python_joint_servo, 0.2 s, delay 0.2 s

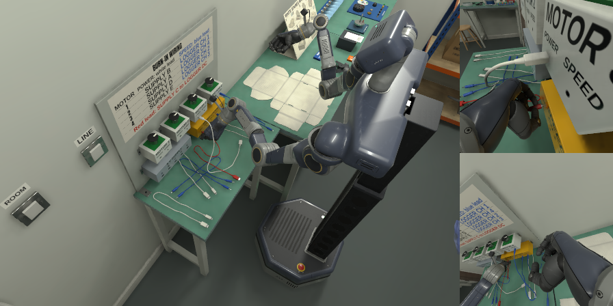R joints 53 44 -12 93 69 -104 41, 487 -324 373, 11 87 -48, 93 -26 -25, 6, tips 17 32 106, 18 63 108, 6 43 74, -10 40 66, -21 39 60. L joints -19 47 -27 40 -23 -84 148, 639 66 78, 56 -7 -82, 6 -99 13, 0, tips 13 -36 106, 18 -55 110, 7 -45 62, -10 -43 56, -22 -42 51. Torso joints 666. Base. Camera 70 819 1216, 28 -51 -81, -86 -51 2
right.servo_j([0.927, 0.775, -0.206, 1.624, 1.212, -1.814, 0.708])
right.gripper.move(0.006)
right.move_thumb(0.017, 0.032, 0.106)
right.move_index(0.018, 0.063, 0.108)
right.move_middle(0.006, 0.043, 0.074)
right.move_ring(-0.010, 0.040, 0.066)
right.move_little(-0.021, 0.039, 0.060)
left.servo_j([-0.335, 0.821, -0.472, 0.691, -0.405, -1.472, 2.582])
left.gripper.move(0.000)
left.move_thumb(0.013, -0.036, 0.106)
left.move_index(0.018, -0.055, 0.110)
left.move_middle(0.007, -0.045, 0.062)
left.move_ring(-0.010, -0.043, 0.056)
left.move_little(-0.022, -0.042, 0.051)
torso.move(0.666)
base.move(0.000, 0.000, 0.000)

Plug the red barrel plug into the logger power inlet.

right.servo_j([0.928, 0.774, -0.206, 1.626, 1.213, -1.815, 0.709])
right.gripper.move(0.007)
right.move_middle(0.006, 0.044, 0.073)
left.servo_j([-0.324, 0.808, -0.473, 0.720, -0.408, -1.467, 2.555])
left.move_thumb(0.021, -0.059, 0.091)
left.move_index(0.025, -0.031, 0.088)
left.move_middle(0.007, -0.045, 0.063)
left.move_ring(-0.010, -0.042, 0.056)
base.move(0.001, 0.000, 0.000)
